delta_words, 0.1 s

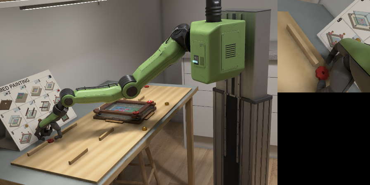R -453 631 1364, 0 100 0, -100 0 -1, 27, tips 16 18 106, 17 76 108, 6 43 74, -10 40 66. Base. Camera 648, -2 30 95, 100 7 0

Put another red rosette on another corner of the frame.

R down 8 away 1 tipaway 0t500500500i500500500m500500499r500500500 B500500500
